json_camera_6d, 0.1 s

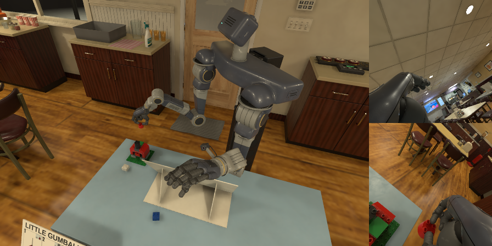R -265 10 1261, -2 79 61, -97 -17 18, 8, tips 18 31 107, 18 62 108, 7 45 65, -10 42 57, -21 41 52. L -23 182 591, -75 63 -23, 28 60 75, 96, tips 15 12 123, 21 -106 124, 4 -106 125, -13 -107 122, -28 -104 102. Base. Camera 955, 3 -79 -61
{"right": {"position": [-0.265, 0.010, 1.261], "rotation": [-0.243, 0.591, -0.769, -0.970, -0.167, 0.178], "gripper": 0.008, "thumb": [0.018, 0.031, 0.107], "index": [0.018, 0.062, 0.108], "middle": [0.007, 0.045, 0.065], "ring": [-0.010, 0.042, 0.057], "little": [-0.021, 0.041, 0.052]}, "left": {"position": [-0.023, 0.182, 0.591], "rotation": [-0.608, -0.497, 0.620, 0.275, 0.600, 0.751], "gripper": 0.096, "thumb": [0.015, 0.012, 0.123], "index": [0.021, -0.106, 0.124], "middle": [0.004, -0.106, 0.125], "ring": [-0.013, -0.107, 0.122], "little": [-0.028, -0.104, 0.102]}, "base": [0.000, 0.000, 0.000]}

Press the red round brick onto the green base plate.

{"right": {"position": [-0.266, 0.010, 1.259], "rotation": [-0.243, 0.592, -0.769, -0.970, -0.167, 0.178], "gripper": 0.000, "thumb": [0.018, 0.034, 0.105], "index": [0.019, 0.058, 0.106], "middle": [0.007, 0.045, 0.064], "ring": [-0.010, 0.042, 0.057], "little": [-0.021, 0.041, 0.052]}, "left": {"position": [-0.024, 0.183, 0.590], "rotation": [-0.608, -0.497, 0.619, 0.275, 0.600, 0.752], "gripper": 0.096, "thumb": [0.015, 0.012, 0.123], "index": [0.021, -0.106, 0.124], "middle": [0.004, -0.106, 0.125], "ring": [-0.013, -0.107, 0.122], "little": [-0.028, -0.104, 0.102]}, "base": [0.000, 0.000, 0.000]}
